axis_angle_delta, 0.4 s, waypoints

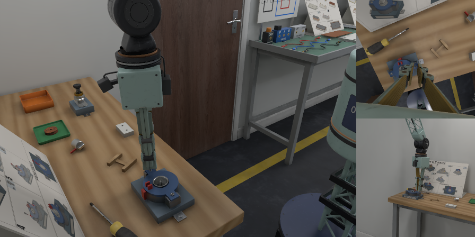R 822 -170 84, -1 0 -100, -44 -90 0, 14. Base. Camera 1042 317 487, -47 -74 -49, -84 54 -2

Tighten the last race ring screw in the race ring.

position: 0.0 0.0 -0.6; rotation: -0.24 -0.38 -0.89 0.3
base: 0.0 0.0 0.0
